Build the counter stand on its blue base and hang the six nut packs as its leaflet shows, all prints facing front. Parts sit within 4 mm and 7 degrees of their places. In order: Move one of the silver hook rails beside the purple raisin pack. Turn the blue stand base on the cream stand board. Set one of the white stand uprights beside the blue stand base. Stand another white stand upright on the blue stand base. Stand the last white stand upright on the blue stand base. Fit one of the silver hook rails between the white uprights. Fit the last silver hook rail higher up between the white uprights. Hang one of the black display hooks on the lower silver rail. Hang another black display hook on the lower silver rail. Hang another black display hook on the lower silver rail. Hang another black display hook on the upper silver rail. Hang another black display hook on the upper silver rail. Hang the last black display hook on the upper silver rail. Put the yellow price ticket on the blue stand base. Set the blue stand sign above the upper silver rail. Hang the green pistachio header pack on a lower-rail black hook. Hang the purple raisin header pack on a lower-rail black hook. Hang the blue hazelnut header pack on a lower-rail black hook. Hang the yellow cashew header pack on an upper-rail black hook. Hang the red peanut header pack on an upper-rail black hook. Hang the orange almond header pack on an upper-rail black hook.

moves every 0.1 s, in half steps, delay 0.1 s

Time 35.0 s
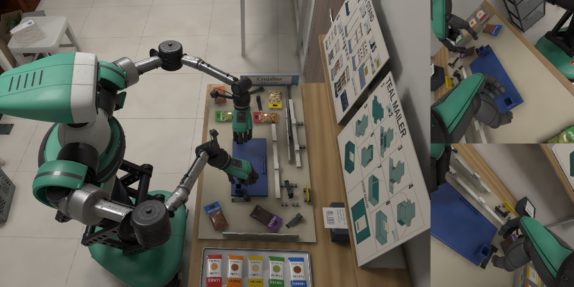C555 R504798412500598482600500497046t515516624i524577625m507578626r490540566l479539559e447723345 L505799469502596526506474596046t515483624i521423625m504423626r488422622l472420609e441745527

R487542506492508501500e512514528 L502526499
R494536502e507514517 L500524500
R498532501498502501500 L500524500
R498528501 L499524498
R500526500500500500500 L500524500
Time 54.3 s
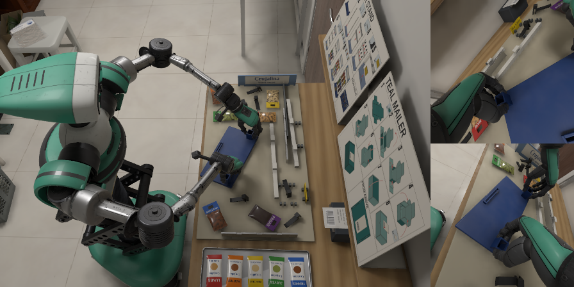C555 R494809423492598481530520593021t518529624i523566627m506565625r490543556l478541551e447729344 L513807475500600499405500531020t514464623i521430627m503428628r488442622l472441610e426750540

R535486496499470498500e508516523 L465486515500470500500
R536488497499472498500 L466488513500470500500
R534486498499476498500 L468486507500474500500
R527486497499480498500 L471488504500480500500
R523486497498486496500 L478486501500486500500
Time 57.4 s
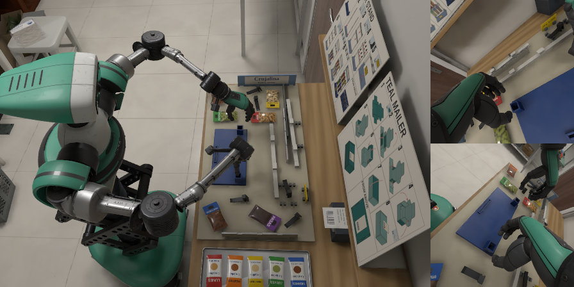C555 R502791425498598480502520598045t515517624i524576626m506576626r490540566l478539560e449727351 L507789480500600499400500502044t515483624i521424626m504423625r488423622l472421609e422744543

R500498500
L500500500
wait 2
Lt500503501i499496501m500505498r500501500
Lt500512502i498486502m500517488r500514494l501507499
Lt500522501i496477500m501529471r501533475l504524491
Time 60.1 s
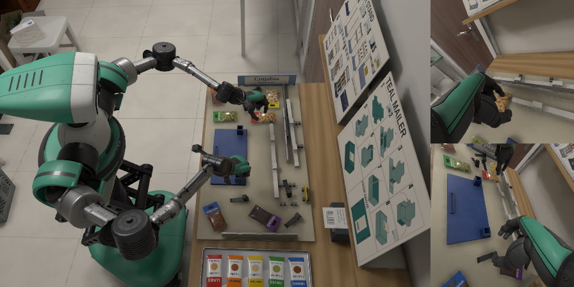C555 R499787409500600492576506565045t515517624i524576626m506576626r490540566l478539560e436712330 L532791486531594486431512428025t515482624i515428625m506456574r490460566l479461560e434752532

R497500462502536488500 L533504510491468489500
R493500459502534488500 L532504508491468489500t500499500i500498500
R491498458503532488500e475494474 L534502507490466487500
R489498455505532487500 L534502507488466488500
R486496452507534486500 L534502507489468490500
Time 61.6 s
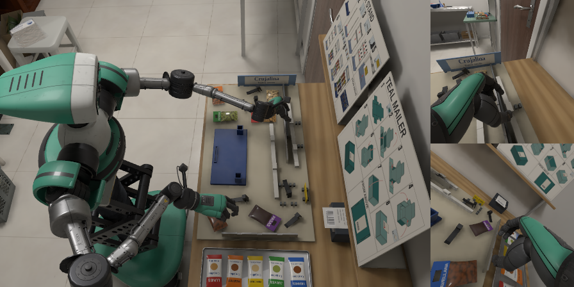C555 R490785377527596499596473495045t515517624i524576626m506576626r490540566l478539560e413720307 L557800491559581499499499400025t515481624i515426625m507456574r490460566l478461560e451758502

hold
L502502499
L508522499499500503500
L514544498
L514548498
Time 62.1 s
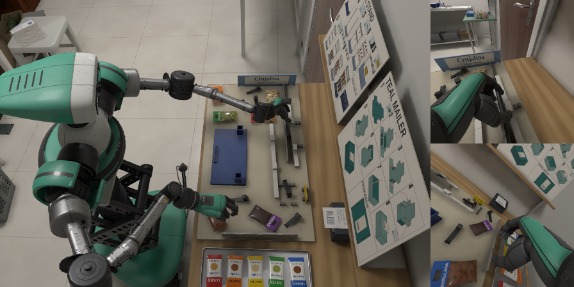C555 R489785377526596499596473495045t515517624i524576626m506576626r490540566l478539560e413720307 L559805491558581499499499400025t515481624i515426625m507456574r490460566l478461560e451759498

L513540499
L507522501
hold
hold
hold
hold
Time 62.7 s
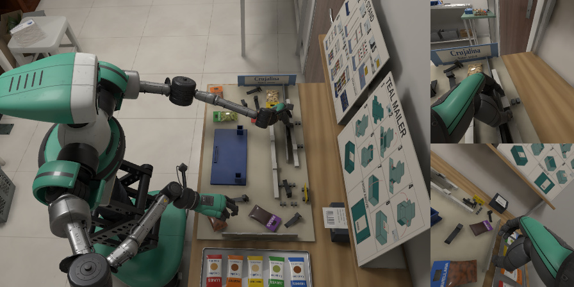C555 R489785377526596499596474495045t515517624i524576626m506576626r490540566l478539560e413720307 L561810491558581499499499400025t515481624i515426625m507456574r490460566l478461560e452760493

hold
R500500500 L500502500
Lt499500500
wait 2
Lt500495500i500505500
hold
Li500505500
Lt499496500i500505500
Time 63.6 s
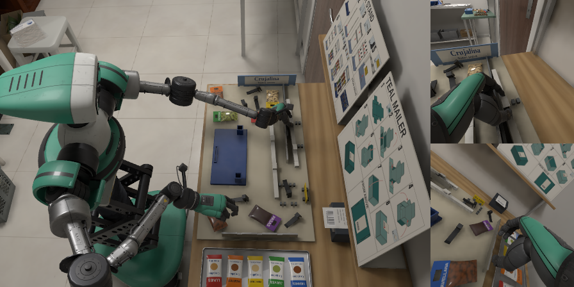C555 R489785377526596499596474495045t515517624i524576626m506576626r490540566l478539560e413720307 L561810491558581499499499400019t516476624i515430626m507456574r490460566l478461560e452760493

Lt499496500i500506500
Lt499496500i500506500
Lt499495500i500506500
Lt499495500i499502500
Lt499495499i500506498
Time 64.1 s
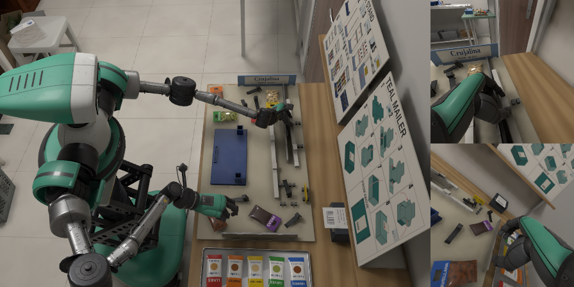C555 R489785377526596499596474495045t515517624i524576626m506576626r490540566l478539560e413720307 L561810491559581499499499400011t516472625i515436625m507456574r490460566l479461560e452760493

Lt500485495i502517494m500500497r500500498l501500498
Lt502475491i505526490r500500497l501500497
Lt502472489i505529488m500500497
L500484500m500500497r500500497l501500497
L502454499m500500497r500500497
L500434500500502500500m500500497l501500497
L497428499t503481494i500521492m500500497r500500497e504474524
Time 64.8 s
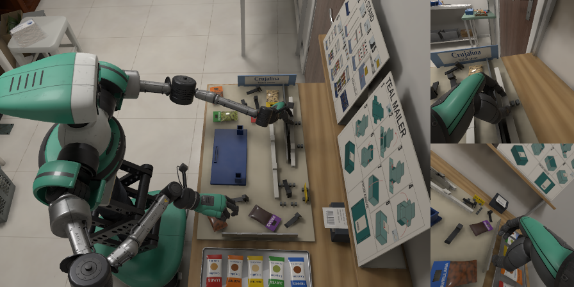C555 R490785377526596499596474495045t515517624i524576626m506576626r490540566l478539560e413720307 L561802491558581498499499400010t513471624i519437626m507456569r490460561l479461555e452758496

Re500506500 L490438491497498503500t506479493i501523491m500500497l500500498e504476518
L475454474495494504500t507475491i502525490m500500497r500499497l500500498e501488513
L457470456492492506500t506472489i504527488m500500497l500499498
L441478440488490507500m500500497
L430490430487494510500m500499498r499499498l500499499
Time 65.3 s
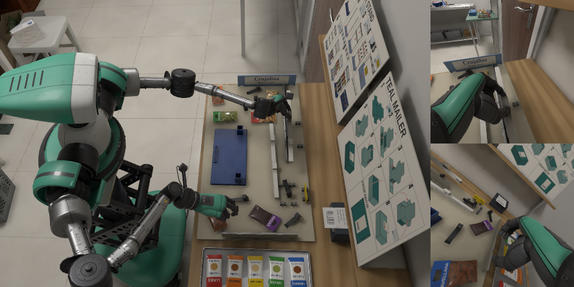C555 R490785377526596499596474495045t515517624i524576626m506576626r490540566l478539560e413721307 L553791484556583497503494400010t515471624i516437625m507456564r491459558l479460552e452756500

L426500425490502511500i505527489l500499499
L421510428493508509500
L417518434501510502500e481528517
L415526441509510492500t503473490r500498499l500499500e478530518
L417536449513508485500e478534514
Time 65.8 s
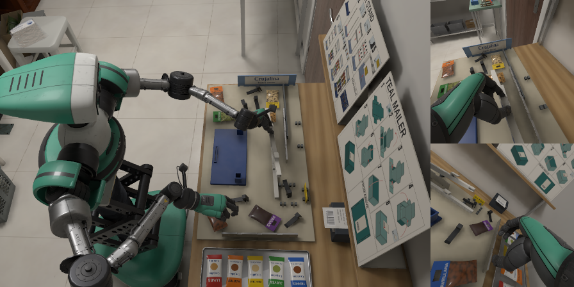C555 R490785377526596499596474495045t515517624i524576626m506576626r490540566l478539560e413720307 L530794463553585492499492400010t517471624i515437625m507455563r490458556l478459551e448763504

L432546460511506486500
L459550476509504490500
L482540488
L494520496
hold
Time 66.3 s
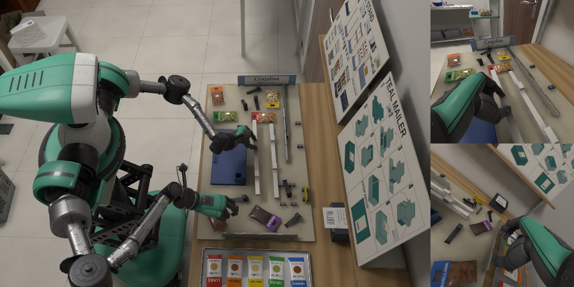C555 R490785377526596499596474495045t515517624i524576626m506576626r490540566l478539560e413721307 L520804457559581496495499400011t517471624i515437625m507455563r490457556l478458551e444770504

hold
L499512503500504500500
L499524503501504502500
L499526503501502502500
L498520501500502500500
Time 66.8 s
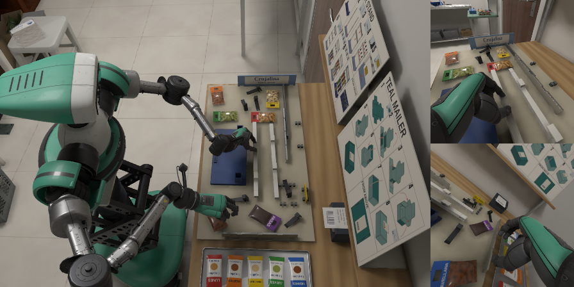C555 R490785377526596499596474495045t515517624i524576626m506576626r490540566l478539560e413721307 L520808458558581495493499400011t517471624i515437625m507455563r490457556l478458551e443771505

L498512501
hold
hold
Rt500503500i500496500m500497500 Lt501479493i503521492
Rt500505500i500494500m500494500 Lt500493498i501507498
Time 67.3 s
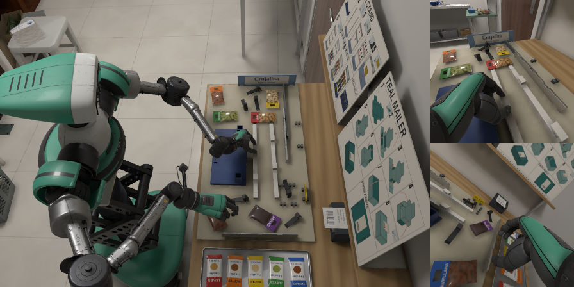C555 R490785377526596499596474495044t515517624i524576626m506576626r490540566l478539560e413721307 L520810458558581495493499400011t517471624i515437625m507455563r490457556l478458551e442772505

Rt500505500i500494500 Lt500501500i500499500
Rt500505500i500494500m500494500 Li500499500
Rt500504500m500495500 Lt501501500i501498500
Rt500504500 Lt501502500
Rt500503499i499497499m500498499 Lt500505500i500495500m500501502r500501501l500501501
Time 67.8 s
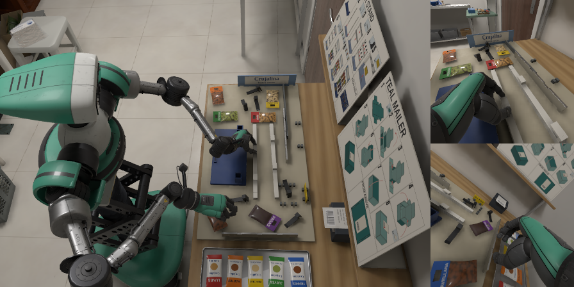C555 R490785377526596499596474495028t515524625i524567626m506567626r490540566l478539560e413721307 L520810458558581495493499400015t517474624i516433626m507455563r490457556l478458551e442772505

Rt501509498i499495499m500495498r500500498l501501498 Lt499506500i499494500m500501505r500501502
Rt500501500i500500499m501500500r500500501l501500500 Lt499504500m500502507r500502506l501502505
Ri500502501m500501501r500500501 Lm500501507r500501504l501501504
Rl500500501 Lt499500500m499500506r500503504l501502504
Ri500501500m500501500 Lr500501505l500501504
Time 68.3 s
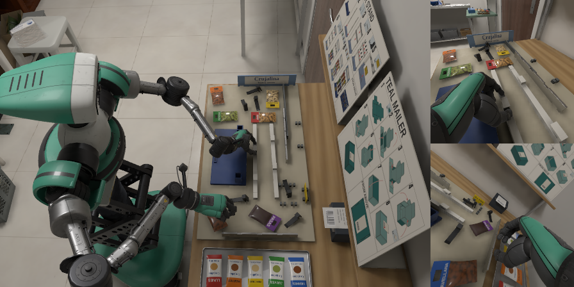C555 R490785377526596499596474495025t515527624i523567626m506566625r490540566l479539560e413721307 L520810458558581495493499400022t516479624i515427626m507457572r490459561l479461556e442772505

L499498498
Lm500500501
L497492499
L489470500r500500501l501500501
R502498504501500502500 L483450501e506482513
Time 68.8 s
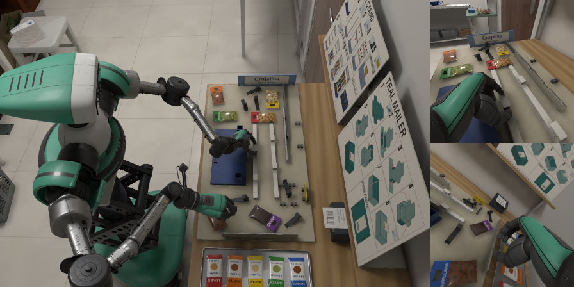C555 R490785377526596499596474495025t515527624i523567625m506567625r490540566l479539560e413721307 L519808458558581495493499400022t515479624i515427626m506457573r490460565l478461559e443771505

R511496519503498507500 L484448503
R524494540506496513500 L489454509502502499500
R539500559504498518500 L497464528500508500500
R553506571501500522500 L504470550500514500500
R559512577499502522500e587480584 L510470572500520500500
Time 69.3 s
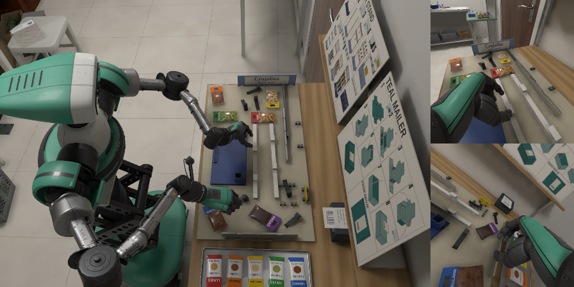C555 R496785387515599502599485496025t515527624i523567625m506567625r490540566l479539560e426716317 L516796462558581493488499401022t515479624i515427626m506457574r490460566l479461560e441766514

R562514578497504523500e583482597 L511470585501522502500
R562516578495506524500 L508470593501516502500e459460581
R564518577494506522500 L504472594502508504500
R566514576495506519500 L499470594502496506500
R563518575495504518500 L493478595502488506500
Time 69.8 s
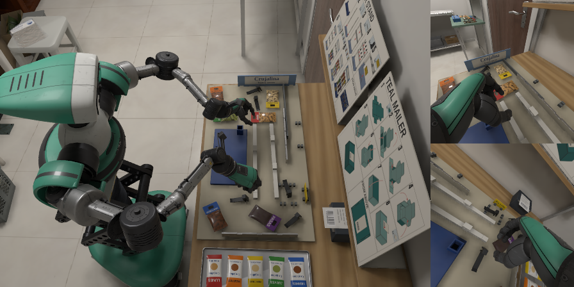C555 R513789408493600498599507492025t515527624i523567625m506567625r490540566l479539560e446717346 L518788486555582486476500403022t515479624i515427626m506457574r490460566l479461560e430757534

R563518575497502512500 L489482590500484500500
R562516573 L488488584498482496500
R562514571500498496500 L488490568498482494500e470478526
R561514570503496488500 L488494553499484494500e478480520
R557518565506494480500e497548573 L493496529
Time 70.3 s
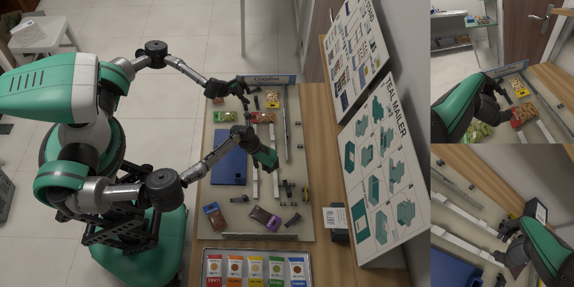C555 R531794431487599497599512492025t515527624i523567625m506567625r490540566l479539560e452728376 L516784509559581495492499400022t515479624i515427626m506457574r490460566l479461560e421751542

R547530554506492478500e493560555 L497500508500498500500
R535536535505496482500e491554539
R520542515503498488500e495544524
R510526502
hold
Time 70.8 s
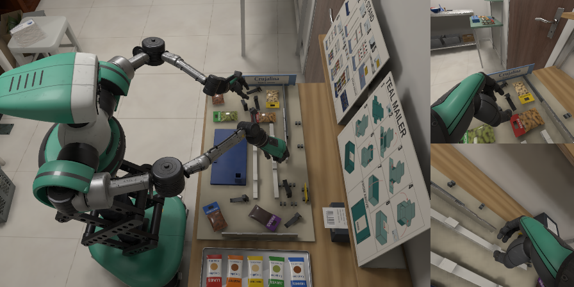C555 R539803440499600501600501496025t515527624i523567625m506567625r490540566l479539560e450740386 L515784510559581495493499400022t515479624i515427626m506457574r490460566l479461560e421751543

R501500497
L500500500
R500504500
R499524498499500498500e497522499
R499546498500498496500e496540500
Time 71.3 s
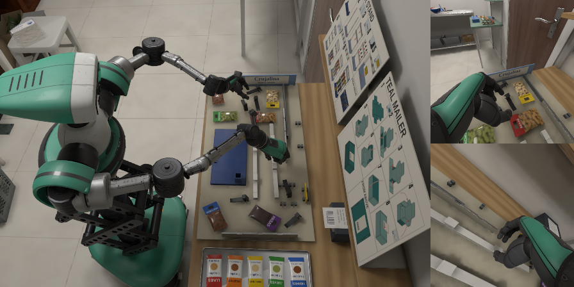C555 R539804440500600500600500496025t515527624i523567625m506567625r490540566l479539560e450742386 L515784510559581495493499400022t515479624i515427626m506457574r490460566l479461560e421751543

R499552498e492540506
R500542500e490528513
R500524500
R500508500
hold
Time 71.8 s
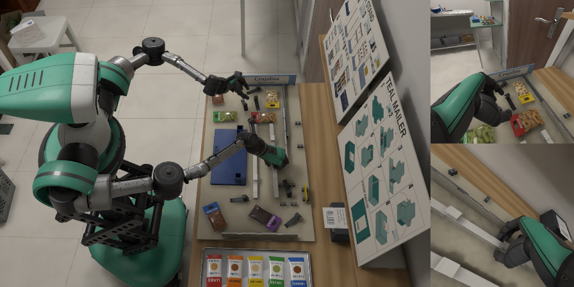C555 R539814440502600501600498497025t515527624i523567625m506567625r490540566l479539560e448748388 L515785510559581495493499400022t515479624i515427626m506457574r490460566l479461560e421751543

hold
Rt500505500i500496500m500495500
hold
Rt500505500m500495500
Rt500504500i500496500m500495500
Rt500504500m500495500
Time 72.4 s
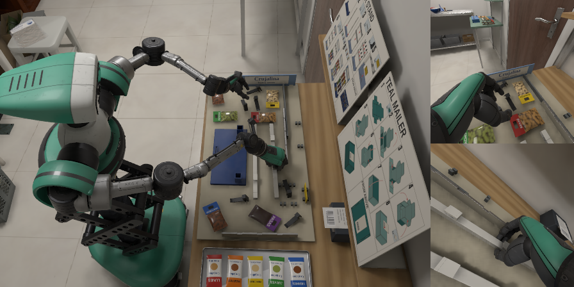C555 R539814440502600501600498497015t515532624i523562625m506561625r490540566l479539560e448748388 L515785510559581495493499400022t515479624i515427626m506457574r490460566l479461560e421751543

Rt500499500i500496500m500500499
Ri500496500m500501499
Rt500502499i500501500m500498499
Rt501512497i499498499m500494499r500500499l500500499
Rt502520494i499495498m499491497r500500497l500500497
